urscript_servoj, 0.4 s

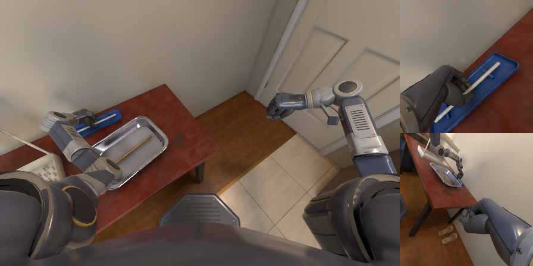R joints 70 60 -70 75 111 -88 -77, 468 -281 792, 7 34 -94, 20 92 34, 0, tips 34 65 102, 21 42 63, 6 40 64, -10 37 59, -22 37 54. L joints 40 39 13 52 17 -56 -35, 540 576 632, 10 -2 -99, -92 -38 -9, 11, tips 15 -33 124, 21 -61 125, 4 -59 126, -12 -61 122, -27 -61 110. Torso joints 426. Base. Head 0 59. Camera 101 1 1272, 51 0 -86, 1 -100 0
servoj([1.2285, 1.0399, -1.2176, 1.3169, 1.9399, -1.5313, -1.3501]) # right
rq_move(255) # right
set_thumb([0.034, 0.065, 0.102]) # right
set_index([0.021, 0.042, 0.063]) # right
set_middle([0.006, 0.040, 0.064]) # right
set_ring([-0.010, 0.037, 0.059]) # right
set_little([-0.022, 0.037, 0.054]) # right
servoj([0.6926, 0.6872, 0.2353, 0.9161, 0.2958, -0.9798, -0.6044]) # left
rq_move(225) # left
set_thumb([0.015, -0.033, 0.124]) # left
set_index([0.021, -0.061, 0.125]) # left
set_middle([0.004, -0.059, 0.126]) # left
set_ring([-0.012, -0.061, 0.122]) # left
set_little([-0.027, -0.061, 0.110]) # left
set_torso([0.426])
set_base([0.000, 0.000, 0.0000])
set_head([0.0067, 1.0300])

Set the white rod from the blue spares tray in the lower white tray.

set_thumb([0.034, 0.066, 0.101]) # right
set_little([-0.022, 0.038, 0.055]) # right
rq_move(255) # left
set_thumb([0.015, -0.039, 0.124]) # left
set_index([0.021, -0.056, 0.125]) # left
set_middle([0.004, -0.054, 0.125]) # left
set_ring([-0.012, -0.051, 0.122]) # left
set_little([-0.028, -0.053, 0.110]) # left
set_base([0.000, 0.000, -0.0004])
set_head([0.0086, 1.0293])
